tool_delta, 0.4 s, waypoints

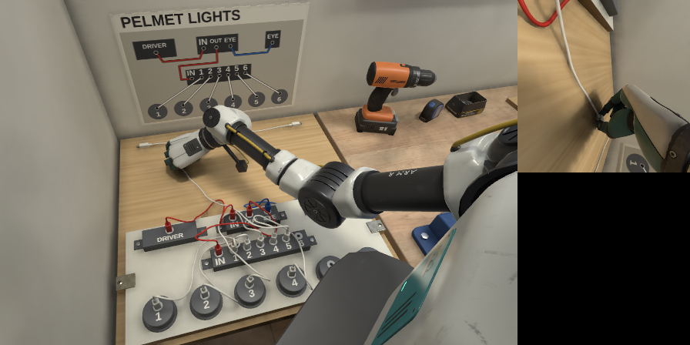R -199 664 622, -45 76 46, -75 -4 -66, 0, tips 14 36 125, 16 59 125, 6 43 74, -10 40 65, -21 39 59. Base. Camera 677, 3 74 67, 100 -4 0

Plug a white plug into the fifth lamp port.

R493500492499500501500t502506498i501495498m500500495r500500496l500500496 B500500500
